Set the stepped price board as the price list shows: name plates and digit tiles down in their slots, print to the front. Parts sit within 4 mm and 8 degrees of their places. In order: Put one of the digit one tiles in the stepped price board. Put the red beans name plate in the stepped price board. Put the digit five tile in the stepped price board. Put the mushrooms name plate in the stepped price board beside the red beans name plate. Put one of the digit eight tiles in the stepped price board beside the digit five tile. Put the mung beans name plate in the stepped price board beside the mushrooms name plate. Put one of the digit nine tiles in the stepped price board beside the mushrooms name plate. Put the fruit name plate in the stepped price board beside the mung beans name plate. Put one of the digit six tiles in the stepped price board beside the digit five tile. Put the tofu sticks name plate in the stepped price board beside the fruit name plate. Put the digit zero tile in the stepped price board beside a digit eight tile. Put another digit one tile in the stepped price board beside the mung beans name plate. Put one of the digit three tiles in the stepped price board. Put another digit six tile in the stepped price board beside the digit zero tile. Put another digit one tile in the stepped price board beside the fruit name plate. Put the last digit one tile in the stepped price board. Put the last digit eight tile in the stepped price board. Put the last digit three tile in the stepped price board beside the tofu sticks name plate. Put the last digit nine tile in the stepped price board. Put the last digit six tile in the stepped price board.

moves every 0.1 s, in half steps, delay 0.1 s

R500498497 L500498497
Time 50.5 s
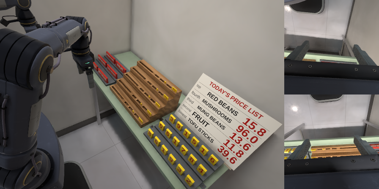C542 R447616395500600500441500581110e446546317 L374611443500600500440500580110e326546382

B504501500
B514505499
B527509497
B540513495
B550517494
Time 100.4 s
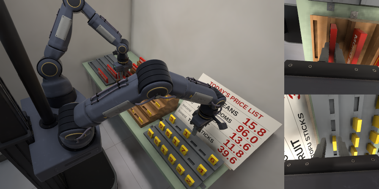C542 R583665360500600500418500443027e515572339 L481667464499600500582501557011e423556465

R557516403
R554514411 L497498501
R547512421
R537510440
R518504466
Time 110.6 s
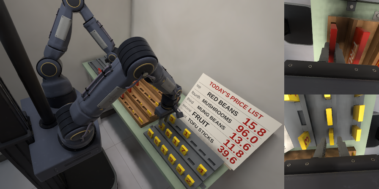C542 R542673384500600500418500443027e501558347 L470676457500600500582500557011e423555464

hold
R497498501
hold
R498514499 L496504499
R497542498 L497514498
R497552498 L498526499
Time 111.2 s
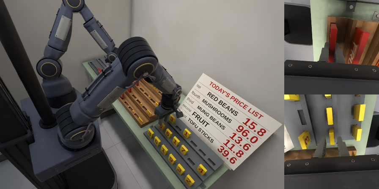C542 R542675384500600500418500443027e503560348 L469677457500600500582500557011e424556464

R498540499 L498532499
R498522499 L498526499
hold
L498502499
hold
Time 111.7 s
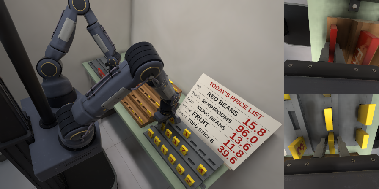C542 R542683384500600500418500443027e506562350 L470683457500600500582500557011e428558465

R498498499500500500473 L498500499500500500516
hold
hold
hold
hold
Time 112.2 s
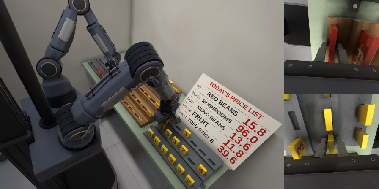C542 R542683384500600500418500443011e506562350 L470683457500600500582500557027e428558465

hold
R497484501 L490490510
R497456501 L478476528
R492430512 L464460548
R482420529 L456448564
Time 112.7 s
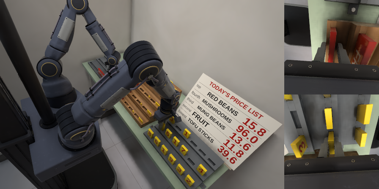C542 R542677384500600500418500443011e502558348 L467680461500600500582500557027e421556467

R471422548 L454442573
R467422565 L454438580
R469428576 L453436582
R471436584 L455434586
R480450588 L457436582
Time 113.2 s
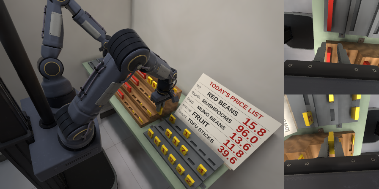C542 R535657400500600500418500443011e494553351 L455664481501600500582500557027e399550467

R492466589 L461442578
R503480587 L465446571
R515488581 L471454560
R529496564 L480468540
R538500543 L490484518
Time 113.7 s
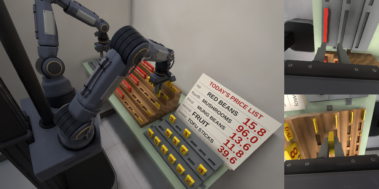C542 R535650423500600499418500443011e497559365 L446650500501600499582500557027e391549464

R532502524
R516500509 L499498497
hold
hold
hold
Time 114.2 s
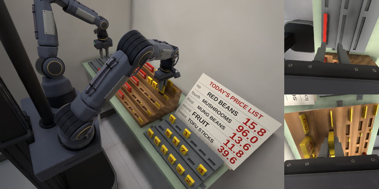C542 R540651428500600500418500443011e500561368 L446649501500600500582500557027e390548464

hold
hold
L499500497
R499498497
L499498497
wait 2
R499510497
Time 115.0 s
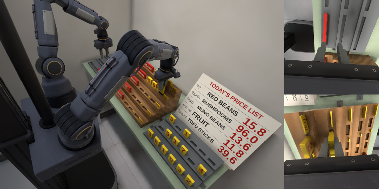C542 R541650427500600500418500443011e500561368 L446649501500600500582500557027e390549464

R499522497
R499532497
R499532497500500500516
R498520499
hold
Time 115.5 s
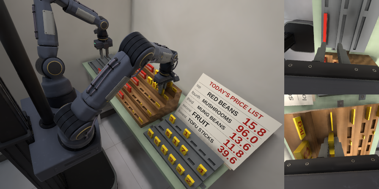C542 R541657427500600500418500443019e501564369 L446649501500600500582500557027e390549464

hold
R501498491
R518500464
R537500433
R550500413e508492457
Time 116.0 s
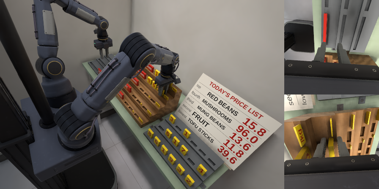C542 R545658421500600500418500443027e502563365 L446649501500600500582500557027e390549464

R558504406
R560512403
R558520402
R556524402
R552528404
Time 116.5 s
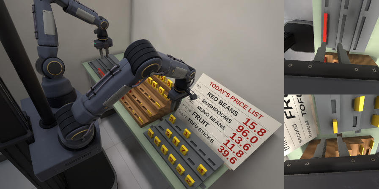C542 R560661396500600500418500443027e507564353 L446649501500600500582500557027e390549464

R553532403
R552530404
R543526420
R531520438
R518510464
